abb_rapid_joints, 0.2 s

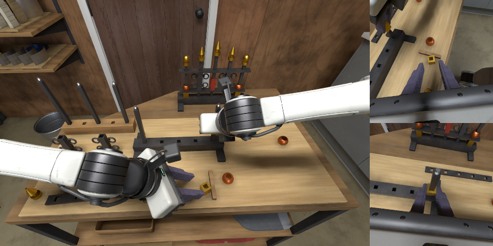R joints 96 35 -109 118 -133 73 95, 524 -123 112, 61 -1 -80, -1 -100 0, 23. L joints 81 35 -101 133 -132 53 43, 343 -37 92, 25 -56 -79, -91 -40 0, 42. Torso joints 360. Base. Head -3 46. Camera 151 -4 530, 69 -4 -72, -5 -100 0
T_ROB_R: MoveAbsJ [95.6,35.1,-109.3,118.5,-132.6,73.5,95.1], vmax, fine, tool0;
T_ROB_R: g_MoveTo 23.1;
T_ROB_L: MoveAbsJ [80.6,35.3,-101.2,133.1,-131.9,53.0,43.2], vmax, fine, tool0;
T_ROB_L: g_MoveTo 41.6;
Set_torso [360.1];
Set_base [0.0,0.0,0.0];
Set_head [-3.0,45.9];

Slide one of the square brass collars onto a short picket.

T_ROB_R: MoveAbsJ [91.1,34.3,-111.0,116.6,-137.9,71.9,97.0], vmax, fine, tool0;
T_ROB_R: g_MoveTo 0.0;
T_ROB_L: MoveAbsJ [80.4,35.3,-101.4,133.0,-132.3,52.8,43.1], vmax, fine, tool0;
Set_torso [362.0];
Set_base [-0.2,0.0,0.0];
Set_head [-2.9,45.9];
